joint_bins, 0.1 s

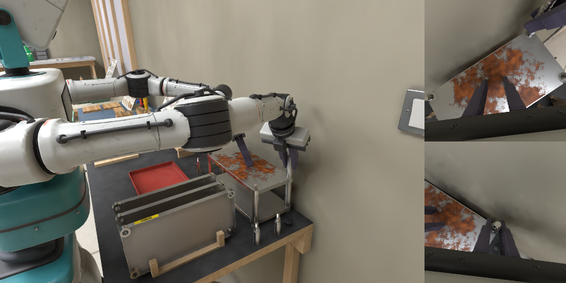R joints 94 19 -106 51 100 -51 5, 728 -128 188, 45 23 -87, 45 -89 0, 18. L joints 90 6 -99 53 86 -64 26, 659 13 159, 32 -14 -94, -39 -92 0, 37. Torso joints 384. Base. Camera 192 -679 582, 39 84 -38, 89 -44 -5

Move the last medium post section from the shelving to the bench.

129 128 129 127 129 126 127 0 128 127 128 127 128 128 127 74 128 128 128 128
